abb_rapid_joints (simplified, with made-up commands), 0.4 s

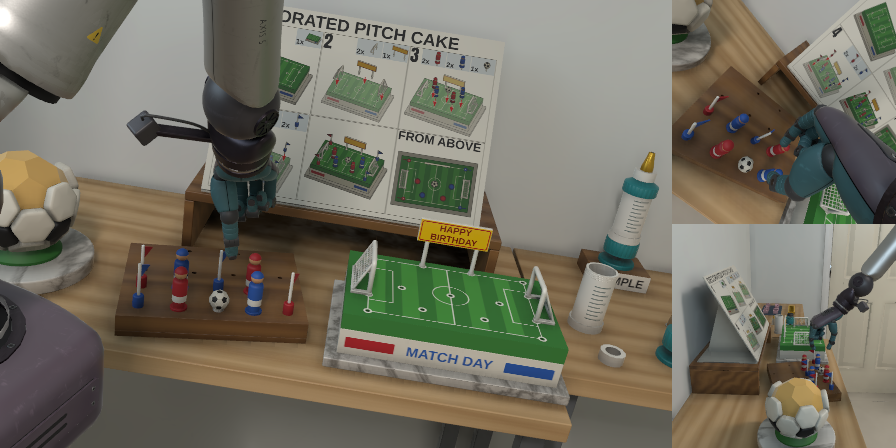R joints 44 34 38 121 3 -2 -48, 505 -24 131, 5 -9 -99, 90 44 1, 23, tips 15 20 124, 15 71 125, 7 44 74, -10 40 66, -21 40 59. Torso joints 716. Camera -269 -376 540, 88 25 -40, 34 -93 15
MoveAbsJ [44.1,34.4,38.5,121.2,3.0,-1.9,-47.8], v10, fine, tool0;
g_MoveTo 22.6;
Set_thumb [14.8,19.5,124.0];
Set_index [15.4,70.6,125.0];
Set_middle [6.6,43.6,73.9];
Set_ring [-10.0,40.1,65.7];
Set_little [-21.1,39.5,59.0];
Set_torso [716.1];

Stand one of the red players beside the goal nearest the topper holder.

MoveAbsJ [33.0,34.4,33.4,128.2,5.4,-12.5,-46.9], v200, fine, tool0;
g_MoveTo 24.3;
Set_thumb [14.5,19.1,124.6];
Set_index [15.0,74.0,124.8];
Set_middle [5.6,43.7,74.4];
Set_ring [-10.0,41.0,66.0];
Set_little [-21.5,39.6,58.4];
